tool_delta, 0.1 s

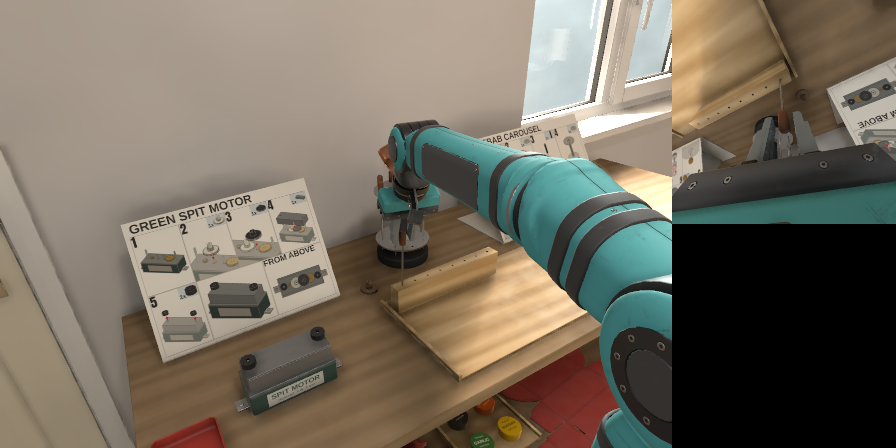R 103 453 805, -8 95 30, -98 -2 -21, 27. Base. Camera 651, -4 46 89, 100 8 0

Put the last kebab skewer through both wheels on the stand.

R500500500499499499473 B500500500
